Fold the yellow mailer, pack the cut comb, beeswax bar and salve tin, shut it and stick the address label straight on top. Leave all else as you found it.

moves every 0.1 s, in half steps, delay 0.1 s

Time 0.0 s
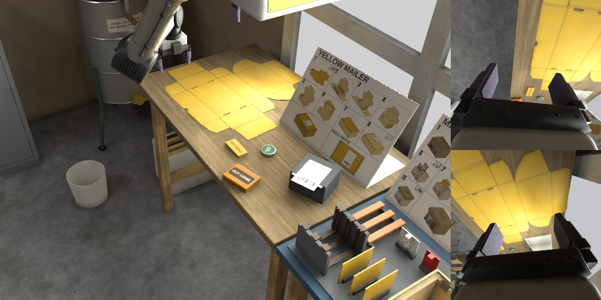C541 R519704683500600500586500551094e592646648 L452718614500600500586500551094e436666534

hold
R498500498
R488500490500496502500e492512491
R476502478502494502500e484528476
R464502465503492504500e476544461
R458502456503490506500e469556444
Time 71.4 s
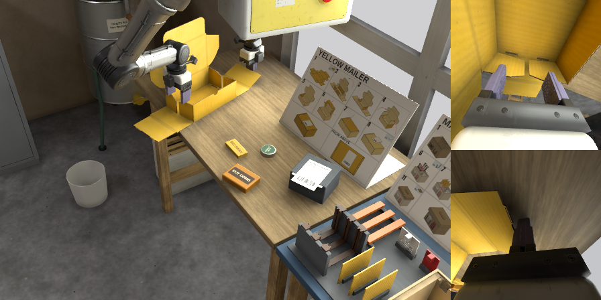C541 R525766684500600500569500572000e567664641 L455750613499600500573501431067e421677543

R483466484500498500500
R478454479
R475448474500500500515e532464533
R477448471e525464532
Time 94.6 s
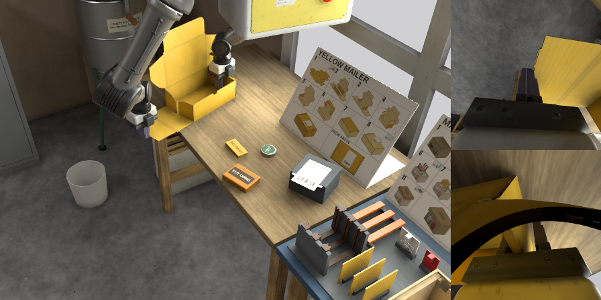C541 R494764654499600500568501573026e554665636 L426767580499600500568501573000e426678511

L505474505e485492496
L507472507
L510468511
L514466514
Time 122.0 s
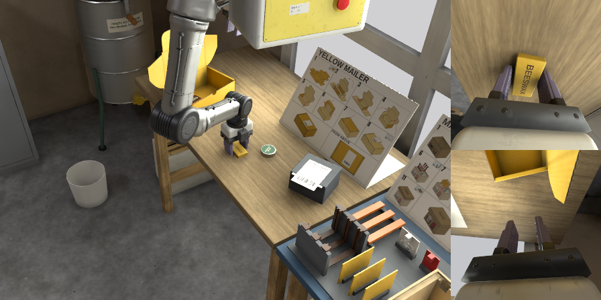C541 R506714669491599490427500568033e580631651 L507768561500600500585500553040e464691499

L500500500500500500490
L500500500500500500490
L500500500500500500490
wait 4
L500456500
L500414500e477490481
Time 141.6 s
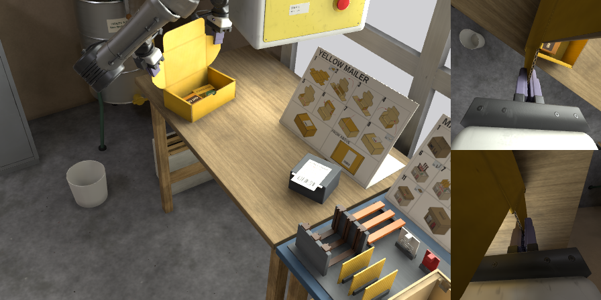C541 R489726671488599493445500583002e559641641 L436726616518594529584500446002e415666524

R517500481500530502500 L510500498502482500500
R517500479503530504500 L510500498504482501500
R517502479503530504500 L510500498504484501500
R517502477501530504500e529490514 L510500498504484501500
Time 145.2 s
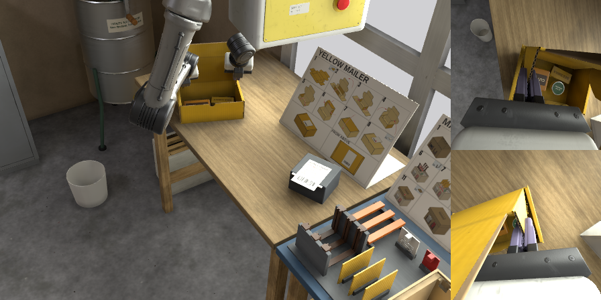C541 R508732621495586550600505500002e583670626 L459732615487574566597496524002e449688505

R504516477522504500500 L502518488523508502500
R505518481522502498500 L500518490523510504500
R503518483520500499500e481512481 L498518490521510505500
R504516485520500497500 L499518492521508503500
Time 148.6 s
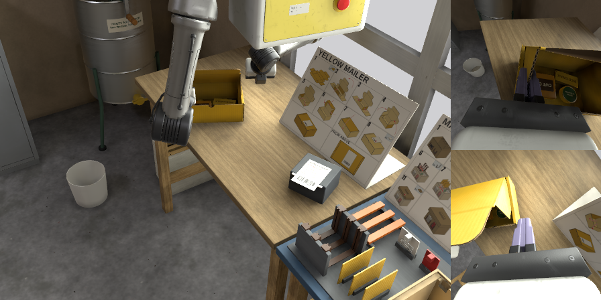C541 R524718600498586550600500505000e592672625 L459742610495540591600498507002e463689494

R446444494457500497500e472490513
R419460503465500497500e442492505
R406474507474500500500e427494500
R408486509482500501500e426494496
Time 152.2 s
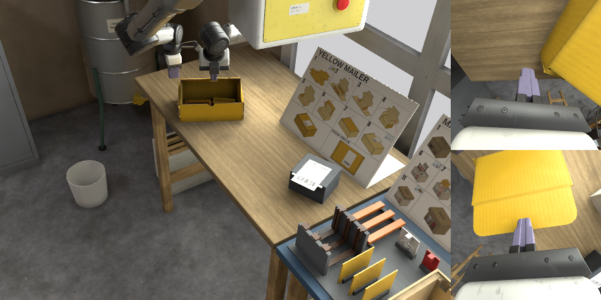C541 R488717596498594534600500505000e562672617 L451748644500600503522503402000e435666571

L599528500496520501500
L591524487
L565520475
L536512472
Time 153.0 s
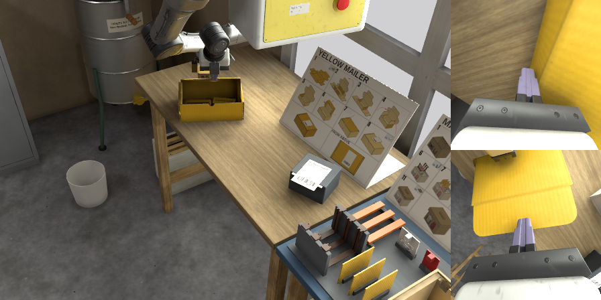C541 R488717596498594534600500505000e562672617 L478756642500600500505500400000e450671575

R500502502502500500500 L500500500
R499510504512500500500e492494501 L499500506
R499520508524500500500 L498500512
R500528510529500501500 L500500510
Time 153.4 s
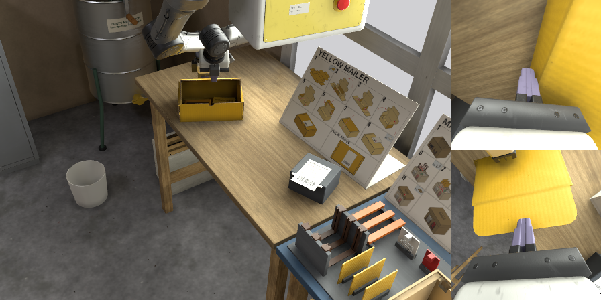C541 R488718596498592540600500505000e561671617 L478756642500600500505500400000e450671576

R501532506527500502500
R501538508522500500500 L501500496500500500500
R503542516520502501500
R502542526518502501500 L501502496
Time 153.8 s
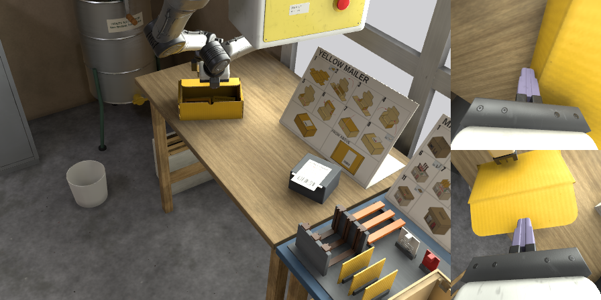C541 R487726596497583556600500506000e558673612 L478756644500600500506500400000e452671577

R500540528514500500500e495500497 L501504496
R502536524502500500500e498498502 L501508496
R501530520492500499500 L501514496
R501524520488500498500 L501514496
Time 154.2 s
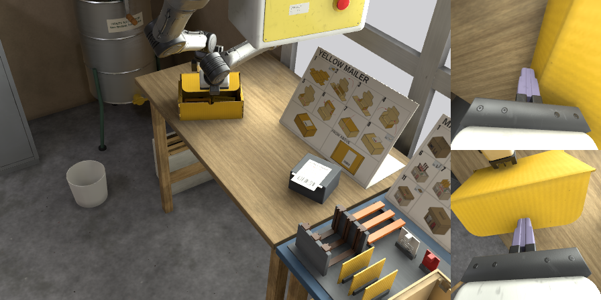C541 R487732600496581559600500506000e557673612 L478756644500600500506500400000e452671577

R501518520484500499500
R500514522480502499500 L499510496
R499514520480502499500 L499512496
R502520510480500499500 L499516496
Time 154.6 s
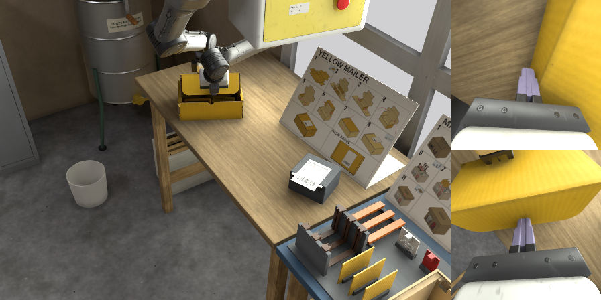C541 R487736604498589546600500505000e560673614 L478757644500600499506499400000e453671578

R502528498482500499500 L501522496
R503534491484500499500 L501524496
R500538490486500500500 L499522496
R501540492486500500500e499506492 L499522494
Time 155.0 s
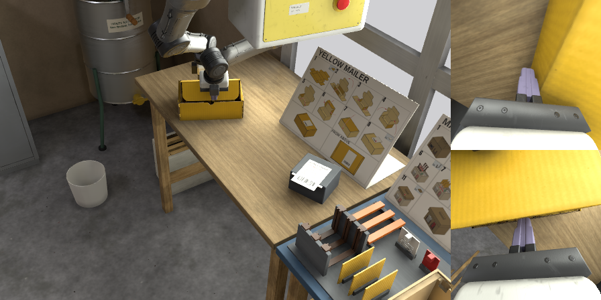C541 R487743602498594534600500506000e562675612 L478760644500600499505499400000e456671578

R501538494486500500500 L499522496
R500516488 L499522496
R503490481496500501500 L501520496
R510468496486500500500 L501518494
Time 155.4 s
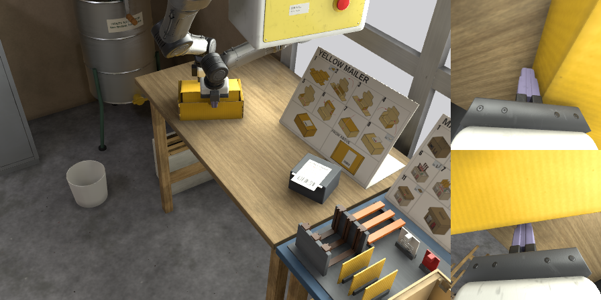C541 R488747600498596528600500506000e562676611 L478762644500600499505499400000e457672579

R524460521473500498500 L501518494
R530474548477500498500
R528496558
R517516540e515490518
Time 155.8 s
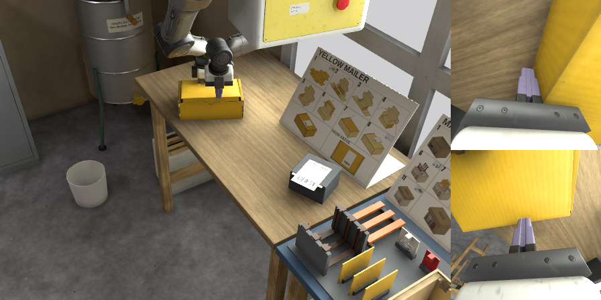C541 R493741608499599514600500506000e570674619 L478763644500600499506499400000e458672579

R506528513
R500528498 L499510496
R500524498
R500518498
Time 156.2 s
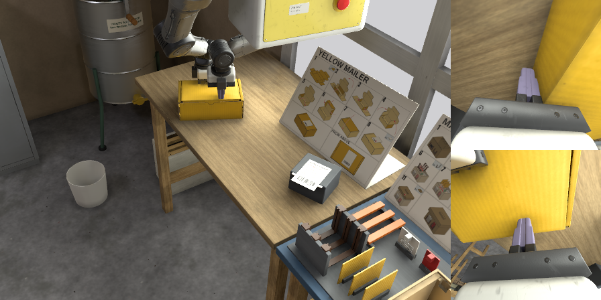C541 R493747610499599514600500506000e569674618 L478764644500600499506499400000e459672579

R502512498
hold
R500504498
hold
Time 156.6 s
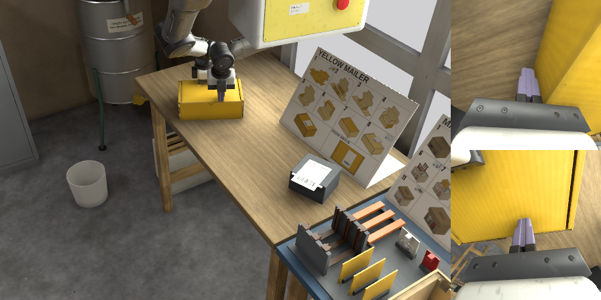C541 R493748610499599514600500506000e569674617 L478764644500600500506500400000e459672579

hold
R500482498 L500486502
R500462498 L499462508
R500450500 L498434511
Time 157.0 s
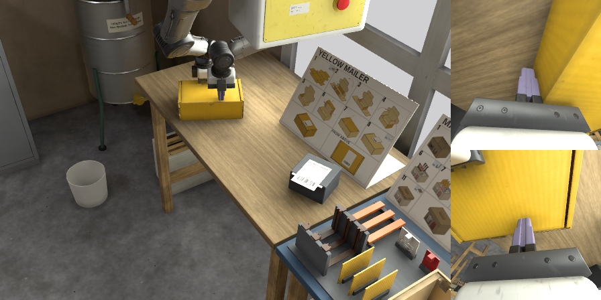C541 R494744609499599514600500506000e570674619 L478760644500600500505500400000e456671578

R500452502e507486521 L499418506e438478492
R500472502e503488516 L500420500e442476495
L500434498
R500500498 L500462500
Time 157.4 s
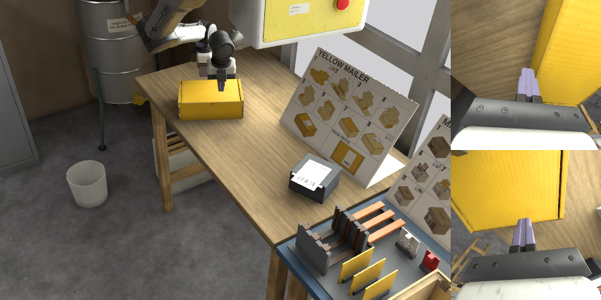C541 R494738610499599514600500506000e571671622 L478743645500600500505500400000e444667577

R500500498 L500488500
hold
hold
hold
B500500505
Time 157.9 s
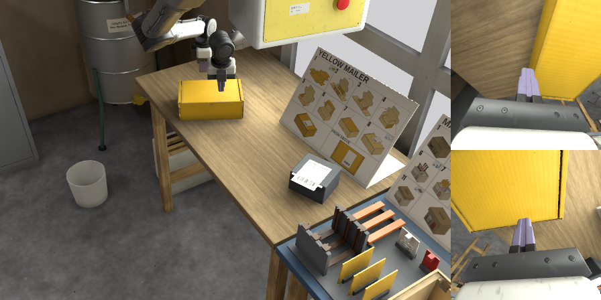C541 R494738610499599514600500506000e571671622 L478742645500600500505500400000e443667577

B500500515
B500500526
B500500536
B500500545
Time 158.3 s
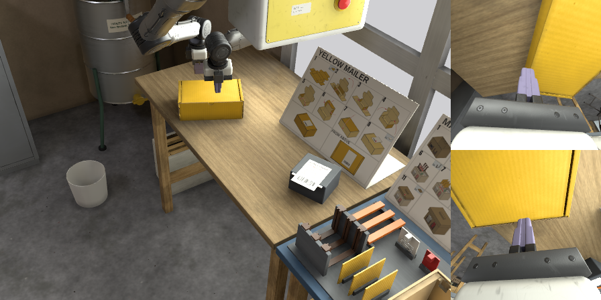C541 R488738606498599514599500513000e564671624 L470742640500600500513500401000e441667570

B500500553
B500500561
B500500567
B500500572
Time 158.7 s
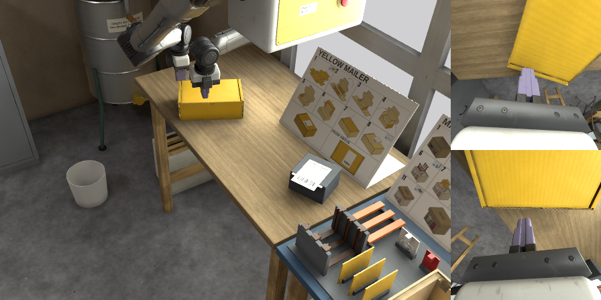C541 R477738597496599513596500528000e553672626 L454742628500600500528500404000e437667557

B500500576
B500500578
B500500579
B500500578
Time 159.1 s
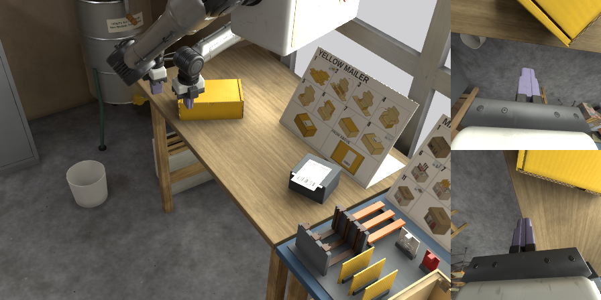C541 R463738578493599512585500552000e525672625 L432742602500600500552500415000e434667526

B500500575
B500500572
B500500567
B500500561
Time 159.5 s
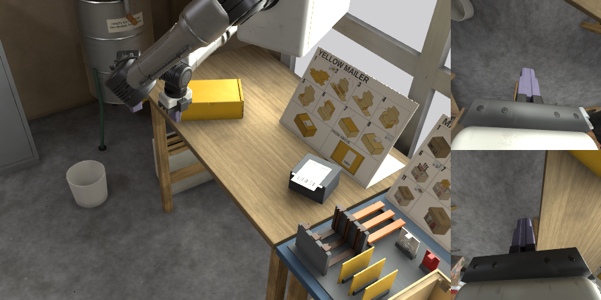C541 R455738560490599510572500570000e505672620 L420742576500600500569500428000e438667502

B500500554
B500500546
B500500536
B500500526
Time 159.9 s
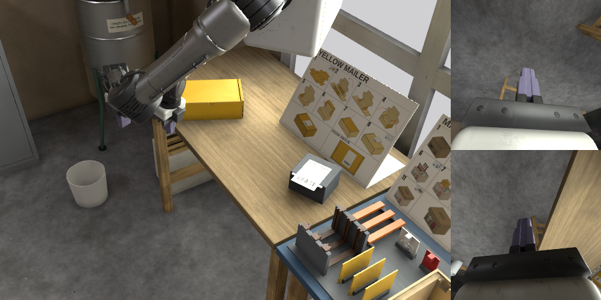C541 R452738548489599509562500578000e495671615 L415742560500600500578500438000e443667491

B500500516
hold
hold
R503500508500502500510 L506498499502502500510 B500500500
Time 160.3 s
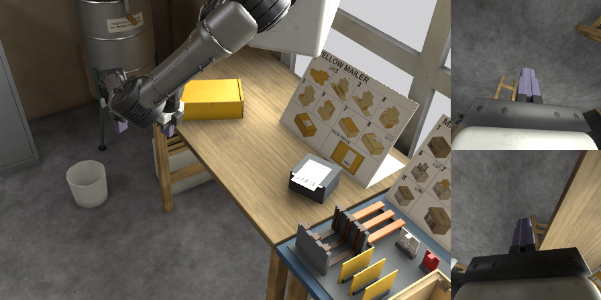C541 R451738545489599508559500581000e491671612 L414742555500600500581500441000e445667485

R520496533498508500507 L538490482511512502506
R536494563498516498508 L573484460521522503508
R547494580497520496500 L597490450527530504500
R546492582498522498505e545496580 L607496448529534503509
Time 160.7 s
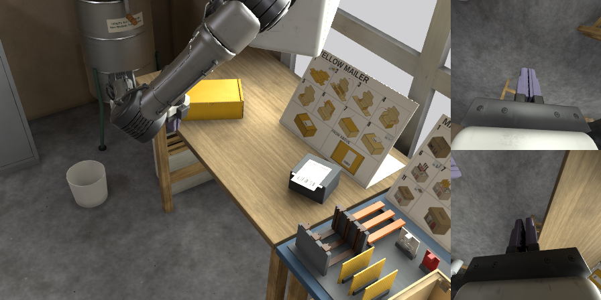C541 R457737554490599508565500576004e495672620 L425739550499599510573508433005e447668474

R545492580498522498500e547490578 L609500446529534503500
R545492580498522498509e553488575 L609500446531534503509
R545492580498522498500e556486572 L611500446531534503500
R543492580498520498503e558484570 L611500446531534503500
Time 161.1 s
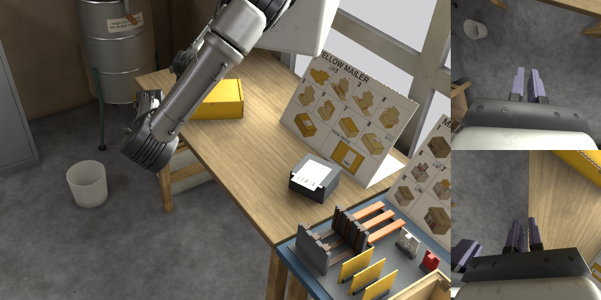C541 R468734574493599507578501562013e509670641 L451739537502594535551529419011e458668444

R545492580498520498500e559480567 L609500446531534503500
R545492578498522498503e561476565 L609498446531534503505
R543492580498522498500e562470561 L611498446531534505500
R543492580495520497503e564466559 L610498444529534505503
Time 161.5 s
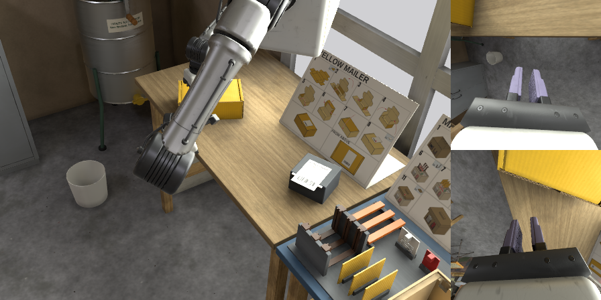C541 R477732592495600506587502549019e522664655 L475739525510583554528550418016e468664427

R545492580495520497500e566462556 L610500444529534503500
R545492580498520498503e563460553 L608498444531534503503
R545492580498522498500e563456549 L610498444531534503500
R545492578498522498504 L610498444529534503500
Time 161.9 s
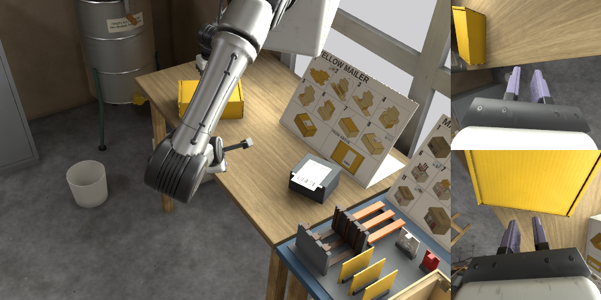C541 R487731609497600504594501534025e537655667 L500738512523570567506568427022e474658417

R543490580498520498500 L610498444529534503500
R543490580498520498503 L610498442529534503505
R545490580498522498500 L612498441529534503500
R545492580498522498503 L612498441531534503503
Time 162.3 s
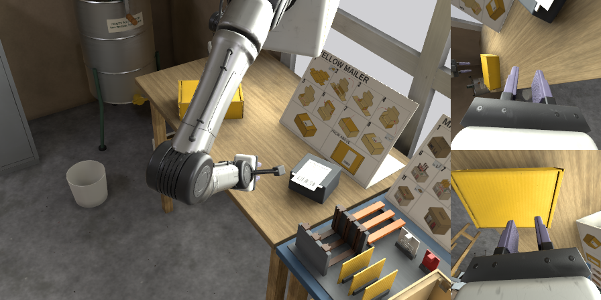C541 R497728627499600502598501519032e551644675 L524738500540555573486582445027e476657414

R545492580496520499500 L612496441531534503500
R542492574496518499500 L603496445527532504500
R525494545498512498500 L563498466516520501500
R506498515 L520500489
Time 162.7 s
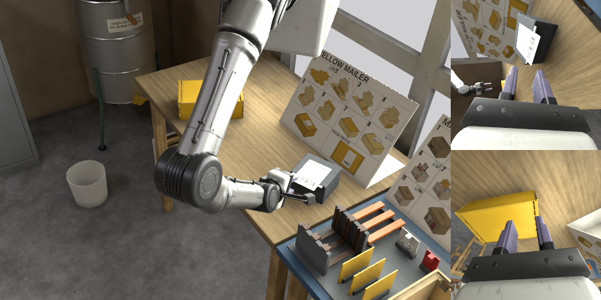C541 R506727642500600500600500506035e560633679 L545737489554542573475591466030e480659414

hold
hold
hold
hold
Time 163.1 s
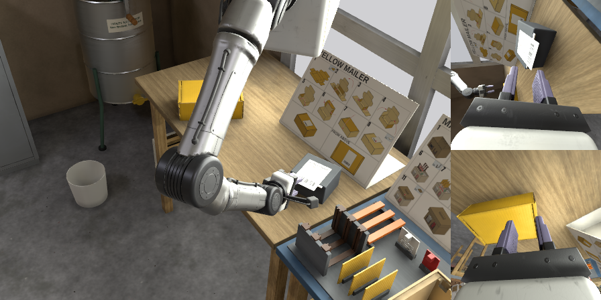C541 R505727642500600500600500505035e560633679 L545737489554542573475591466030e480659414

hold
hold
hold
L508522513516500487500
L518542525532500475500e505568568
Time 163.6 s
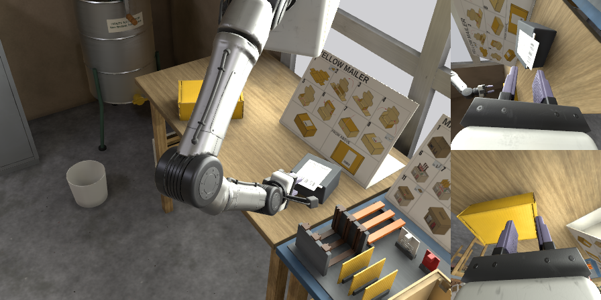C541 R505727641500600499600500506035e560633679 L546739490556537574478593470030e480662417

L524550535540500471500e518582584
L523546533538500474500
L525532530527500479500
L528518534516500487500
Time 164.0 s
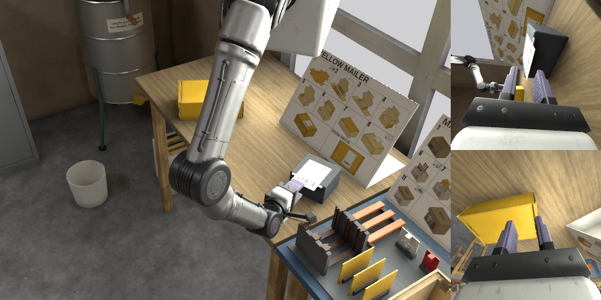C541 R505727642500600500600500506035e560633679 L550748496560507580496600495030e484675431

L526510534507500493500
L523504531502500498470
L513500518
hold
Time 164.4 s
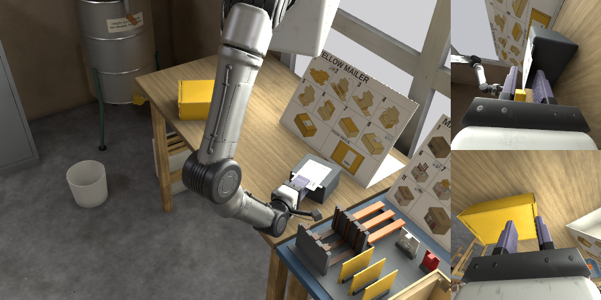C541 R505727642500600500600500506035e560633679 L556749503560500580500600500030e490682439

hold
hold
hold
hold
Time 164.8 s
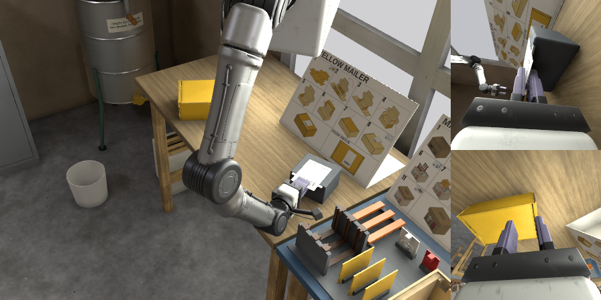C541 R505727642500600500600500506035e560633679 L555749503560500580500600500000e490682439

L500500500
hold
hold
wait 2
L502500500
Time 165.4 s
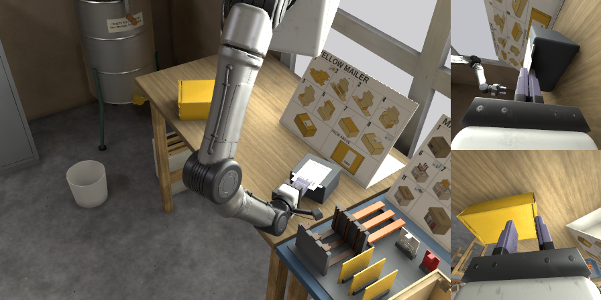C541 R505727642500600500600500506035e560633679 L555749503560500580500600500000e490682439

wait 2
L492496487
L482490475
L471484460
L467476457e469472471
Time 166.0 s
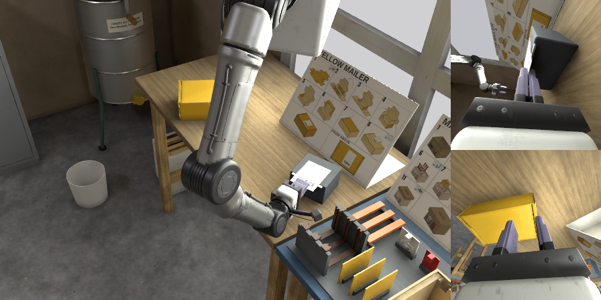C541 R505727642500600500600500506035e560633679 L553748500560500580500600500000e487679435

L466466455
L465456457
L474434476
L481420507500498500500
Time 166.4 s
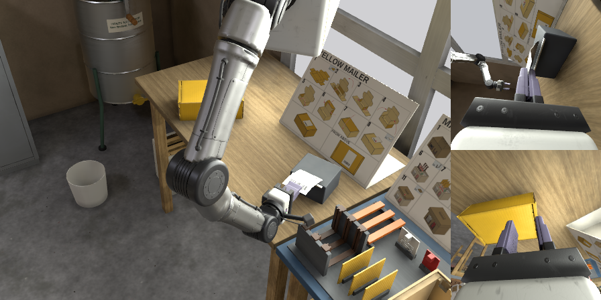C541 R505727642500600500600500506035e560633679 L546739490560501580500600499000e480670426

L472440555500490500500
L460470592498484500500e484502513
L453490613498482500500
L449498613498482500500
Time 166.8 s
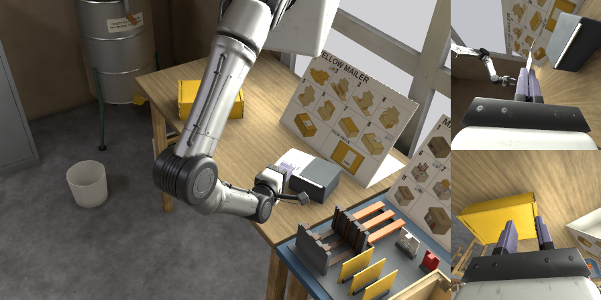C541 R505727641500600500600500506035e560633679 L540729501554502584500600498000e476667424

L451500611496482501500
L451500611496482501500
L449500613496482503500
L451500613496482503500e508532547
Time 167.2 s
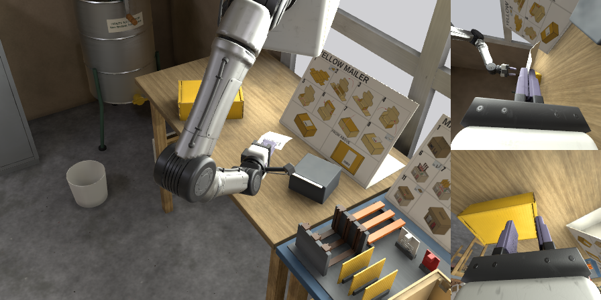C541 R505727642500600500600500506035e560633679 L527728529542504591499600496000e476675434

L451500611496480501500e510534551
L451500611496480501500
L451500609496482501500
L449500612496482501500
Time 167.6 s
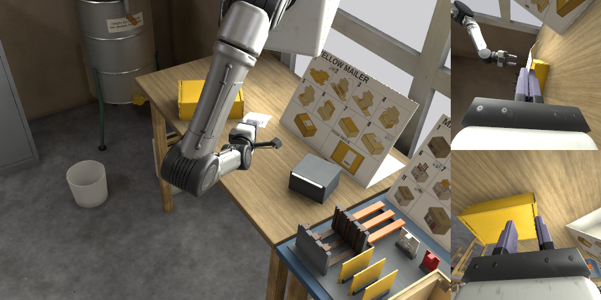C541 R505727642500600500600500506035e560633679 L518728550530507595499600493000e478680443

R500500500 L449500612496480503500
L451500611496480503500
L451502609496482501500
L449500610496482501500
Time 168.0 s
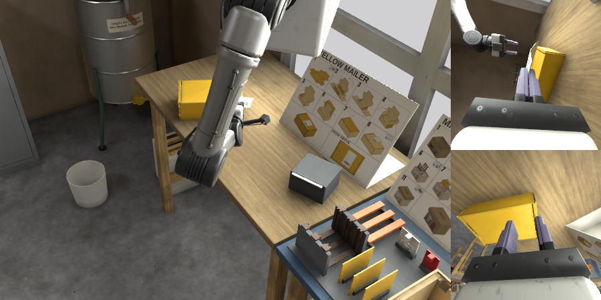C541 R505727642500600500600500506035e560633679 L505728578515509598500600491000e485689462

L451500611494480501500
L453502611494480501500
L451502609496482503500
L451500601496482503500
